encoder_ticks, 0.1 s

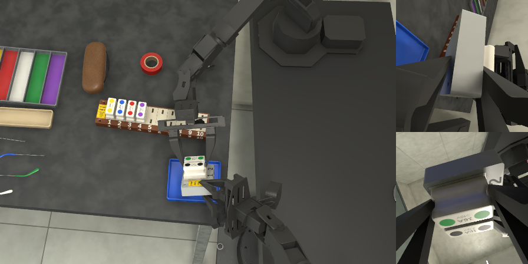R joints 41 18 104 82 49 -101, 347 -24 181, -10 89 -44, -99 -4 15, 49. L joints 67 5 119 -106 22 8, 324 38 195, 66 -62 -44, 6 -53 84, 23. Camera 385 389 1304, -4 -40 -92, -100 -1 4
2510,2253,3227,2978,2603,904,49,2810,2104,3406,845,2300,2134,23

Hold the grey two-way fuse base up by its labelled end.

2509,2253,3225,2978,2606,906,39,2813,2104,3378,1023,2299,1954,12
